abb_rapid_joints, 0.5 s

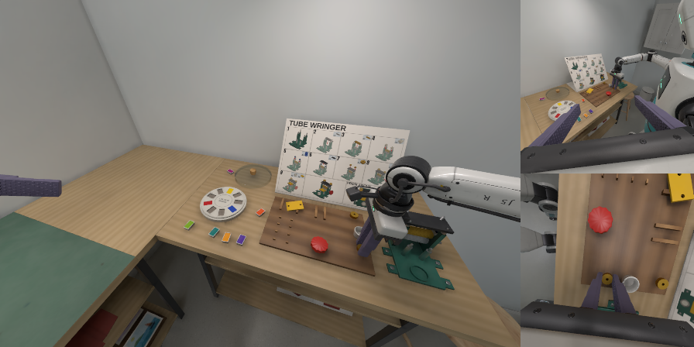R joints 95 50 -104 101 -89 79 -28, 467 -253 28, 0 0 -100, 98 -20 0, 23. L joints -29 56 83 127 -39 91 -12, 261 299 341, 44 -82 -38, -80 -54 25, 128. Torso joints 304. Base. Camera 157 9 489, 81 9 -58, 11 -99 0
T_ROB_R: MoveAbsJ [95.1,50.3,-104.3,101.1,-88.9,79.0,-28.3], vmax, fine, tool0;
T_ROB_R: g_MoveTo 23.2;
T_ROB_L: MoveAbsJ [-28.9,56.4,83.1,127.2,-38.8,90.5,-12.1], vmax, fine, tool0;
T_ROB_L: g_MoveTo 128.0;
Set_torso [304.2];
Set_base [0.0,0.0,0.0];

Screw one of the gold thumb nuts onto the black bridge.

T_ROB_R: MoveAbsJ [100.2,52.8,-100.8,99.5,-84.2,86.5,-41.7], vmax, fine, tool0;
T_ROB_R: g_MoveTo 0.0;
